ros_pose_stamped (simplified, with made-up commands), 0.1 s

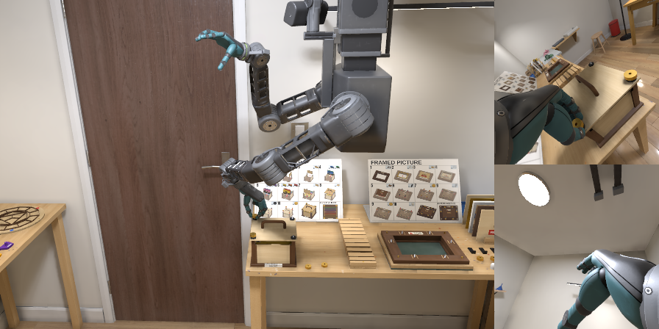R 503 92 835, 53 77 -34, 48 6 88, 96, tips 15 -12 123, 21 106 124, 4 106 125, -13 107 122. L 385 -51 147, 1 0 -100, 99 -15 1, 15, tips 16 -33 124, 24 -61 125, 6 -65 125, -10 -43 56. Base. Camera 210 1599 992, 11 -93 -35, -99 -11 -3
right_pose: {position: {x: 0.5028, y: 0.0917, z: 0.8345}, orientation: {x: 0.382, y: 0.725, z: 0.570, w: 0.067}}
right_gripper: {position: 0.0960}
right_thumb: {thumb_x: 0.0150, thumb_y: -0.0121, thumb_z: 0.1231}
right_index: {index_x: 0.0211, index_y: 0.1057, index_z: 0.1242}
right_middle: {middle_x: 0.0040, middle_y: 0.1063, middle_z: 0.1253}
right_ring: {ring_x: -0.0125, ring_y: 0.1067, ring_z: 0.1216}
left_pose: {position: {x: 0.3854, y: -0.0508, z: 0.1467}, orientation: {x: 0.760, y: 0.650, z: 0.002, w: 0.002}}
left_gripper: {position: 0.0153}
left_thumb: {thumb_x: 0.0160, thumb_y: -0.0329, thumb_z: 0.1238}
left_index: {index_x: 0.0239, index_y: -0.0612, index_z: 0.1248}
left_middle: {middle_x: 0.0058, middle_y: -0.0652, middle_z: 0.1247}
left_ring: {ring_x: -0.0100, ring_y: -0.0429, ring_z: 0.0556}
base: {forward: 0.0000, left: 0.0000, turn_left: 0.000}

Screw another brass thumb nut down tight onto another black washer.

right_pose: {position: {x: 0.5026, y: 0.0915, z: 0.8343}, orientation: {x: 0.382, y: 0.725, z: 0.569, w: 0.067}}
right_thumb: {thumb_x: 0.0149, thumb_y: -0.0120, thumb_z: 0.1231}
left_pose: {position: {x: 0.3833, y: -0.0538, z: 0.1465}, orientation: {x: 0.759, y: 0.651, z: 0.002, w: 0.004}}
left_gripper: {position: 0.0012}
left_thumb: {thumb_x: 0.0156, thumb_y: -0.0364, thumb_z: 0.1228}
left_index: {index_x: 0.0233, index_y: -0.0603, index_z: 0.1243}
left_middle: {middle_x: 0.0058, middle_y: -0.0642, middle_z: 0.1242}
left_ring: {ring_x: -0.0100, ring_y: -0.0430, ring_z: 0.0555}
base: {forward: -0.0001, left: 0.0000, turn_left: 0.000}
